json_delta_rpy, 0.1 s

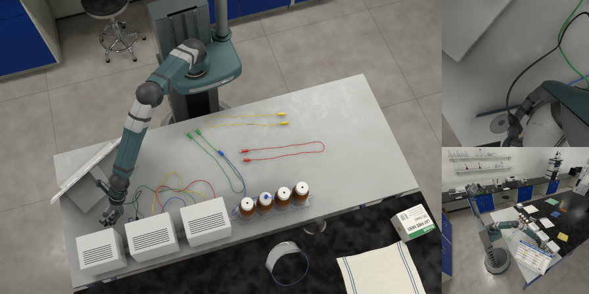R 572 -575 102, 50 -80 -33, -1 38 -93, 2, tips 17 35 107, 18 59 108, 7 45 62. Base. Camera 1203 -240 1943, -39 12 -91, 34 94 -3

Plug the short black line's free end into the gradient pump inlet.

{"arm": {"position": {"x": 3.1, "y": -1.2, "z": -0.9}, "rotation": {"roll": 0.1, "pitch": -0.3, "yaw": -0.9}, "grip": 0.00}}
